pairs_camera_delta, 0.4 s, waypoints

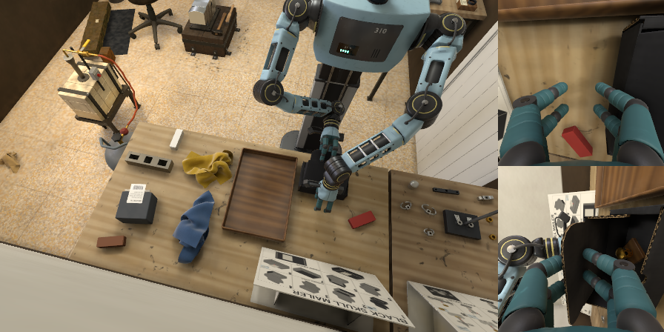R 298 -22 1027, -22 93 -30, 4 31 95, 2, tips 19 -8 127, 19 10 130, -19 10 130, -19 -9 127. L 282 145 1041, -2 61 79, 22 -77 60, 38, tips 19 28 131, 19 -26 131, -19 -27 131, -19 27 131. Base. Camera 1054, -1 -46 -89

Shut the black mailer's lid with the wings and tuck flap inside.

R: position x=-1 y=+5 z=+3 rotation rx=-1.7 ry=-0.1 rz=+0.1 grip=-2 thumb thumb_x=+0 thumb_y=+22 thumb_z=-14 index index_x=+0 index_y=-38 index_z=-29 middle middle_x=+0 middle_y=-39 middle_z=-30 ring ring_x=+0 ring_y=+35 ring_z=-26 | L: position x=+0 y=-1 z=+0 grip=+1 thumb thumb_x=+0 thumb_y=+1 thumb_z=+0 index index_x=+0 index_y=+0 index_z=+0 middle middle_x=+0 middle_y=+0 middle_z=+0 ring ring_x=+0 ring_y=+0 ring_z=+0 | base forward=+0 left=+0 turn_left=+0.0
